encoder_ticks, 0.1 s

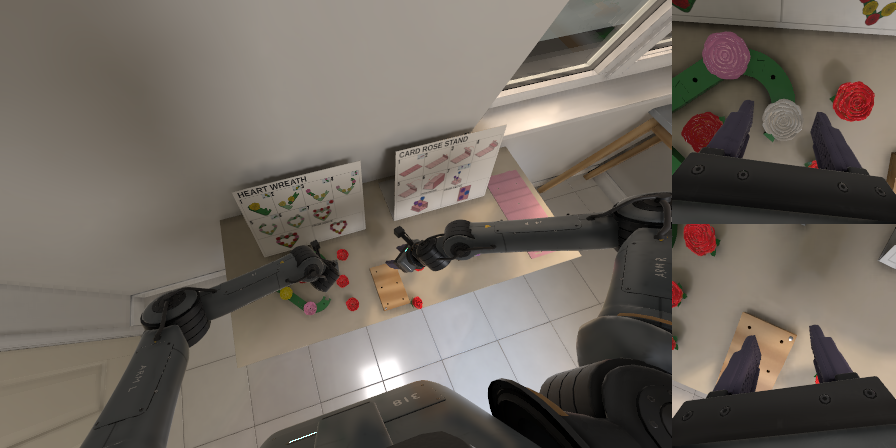R joints 69 65 -121 119 -27 -32 -90, 330 -266 108, 24 17 -96, 56 -83 0, 57. L joints 49 12 -97 85 -53 -54 -41, 383 -20 45, 32 -4 -95, -14 -99 0, 66. Torso joints 585. Base. Camera 214 -16 893, 35 -10 -93, -28 -96 0
2832,2788,669,3407,1743,1685,1026,57,2603,2183,940,3014,1449,1435,1578,66,585,0,0,2048

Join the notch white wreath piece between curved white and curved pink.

2832,2788,669,3407,1743,1684,1027,57,2600,2214,992,3064,1365,1410,1646,66,585,0,0,2048
